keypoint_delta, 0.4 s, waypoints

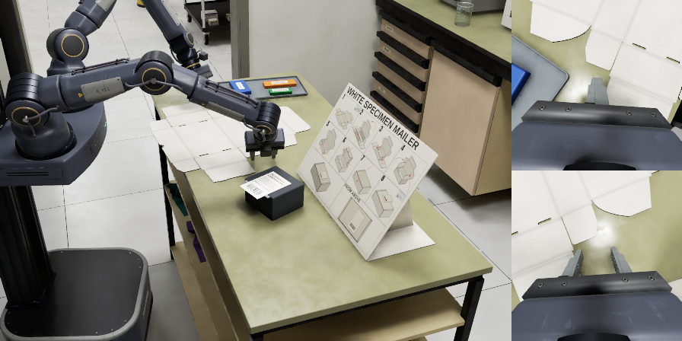R 18 896 1511, -4 84 54, 99 -3 11, 53. L -181 899 1895, 38 84 -38, -74 3 -67, 0. Base. Camera 1740, 0 53 85, 100 0 0

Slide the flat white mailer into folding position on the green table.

R501509499502500500502499500 L500507500496500496503500502 B500500500
